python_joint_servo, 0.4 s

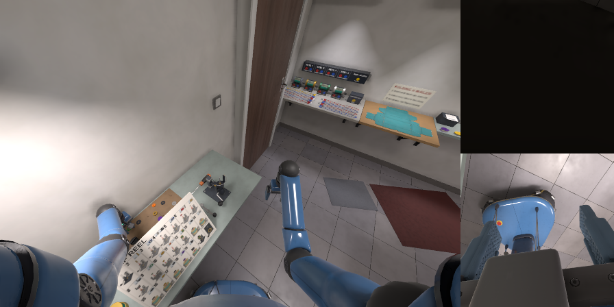R joints 1 14 101 0 -115 -1, 507 -225 233, 0 0 -100, 0 -100 0, 94. L joints 48 29 38 0 -67 14, 408 578 20, 0 0 -100, 88 -47 0, 27. Torso joints 835. Base. Camera 110 1 962, 69 2 -72, 2 -100 0
right.servo_j([0.020, 0.245, 1.761, 0.000, -2.006, -0.020])
right.gripper.move(0.094)
left.servo_j([0.836, 0.513, 0.655, 0.001, -1.166, 0.242])
left.gripper.move(0.027)
torso.move(0.835)
base.move(0.000, 0.000, 0.000)

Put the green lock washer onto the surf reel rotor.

right.servo_j([0.019, 0.246, 1.760, -0.001, -2.007, -0.019])
left.servo_j([0.836, 0.519, 0.641, 0.000, -1.158, 0.242])
left.gripper.move(0.015)
